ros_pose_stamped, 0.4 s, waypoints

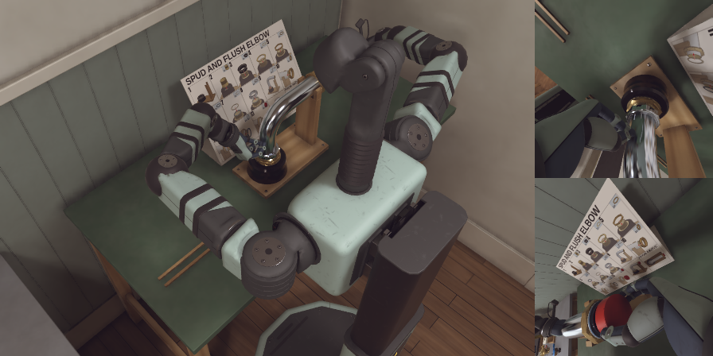R 459 -435 1021, 1 100 0, 64 0 -77, 50, tips 13 7 104, 20 69 105, 5 71 105, -9 36 47. L 462 -142 941, -1 -94 -35, 50 -30 81, 0, tips 10 -40 102, 16 -38 104, 3 -41 103, -10 -42 102. Base. Camera -239 533 2013, 43 -44 -79, -72 -70 0
right_pose: {position: {x: 0.4593, y: -0.4352, z: 1.0206}, orientation: {x: -0.664, y: -0.238, z: -0.245, w: 0.665}}
right_gripper: {position: 0.0504}
right_thumb: {thumb_x: 0.0126, thumb_y: 0.0066, thumb_z: 0.1043}
right_index: {index_x: 0.0203, index_y: 0.0687, index_z: 0.1053}
right_middle: {middle_x: 0.0054, middle_y: 0.0706, middle_z: 0.1052}
right_ring: {ring_x: -0.0090, ring_y: 0.0363, ring_z: 0.0466}
left_pose: {position: {x: 0.4615, y: -0.1420, z: 0.9406}, orientation: {x: 0.793, y: 0.209, z: -0.153, w: 0.551}}
left_gripper: {position: 0.0000}
left_thumb: {thumb_x: 0.0097, thumb_y: -0.0402, thumb_z: 0.1018}
left_index: {index_x: 0.0157, index_y: -0.0383, index_z: 0.1040}
left_middle: {middle_x: 0.0030, middle_y: -0.0408, middle_z: 0.1034}
left_ring: {ring_x: -0.0100, ring_y: -0.0423, ring_z: 0.1024}
base: {forward: 0.0000, left: 0.0000, turn_left: 0.000}

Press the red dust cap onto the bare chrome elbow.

right_pose: {position: {x: 0.4594, y: -0.4194, z: 1.0203}, orientation: {x: -0.664, y: -0.237, z: -0.244, w: 0.666}}
right_gripper: {position: 0.0355}
right_thumb: {thumb_x: 0.0149, thumb_y: 0.0397, thumb_z: 0.0975}
right_index: {index_x: 0.0188, index_y: 0.0526, index_z: 0.1033}
right_middle: {middle_x: 0.0051, middle_y: 0.0531, middle_z: 0.1012}
right_ring: {ring_x: -0.0090, ring_y: 0.0363, ring_z: 0.0465}
left_pose: {position: {x: 0.4607, y: -0.1484, z: 0.9408}, orientation: {x: 0.793, y: 0.208, z: -0.152, w: 0.553}}
left_thumb: {thumb_x: 0.0106, thumb_y: -0.0371, thumb_z: 0.1019}
left_index: {index_x: 0.0202, index_y: -0.0414, index_z: 0.1052}
left_middle: {middle_x: 0.0030, middle_y: -0.0418, middle_z: 0.1054}
left_ring: {ring_x: -0.0100, ring_y: -0.0422, ring_z: 0.1024}
base: {forward: -0.0001, left: 0.0000, turn_left: 0.000}
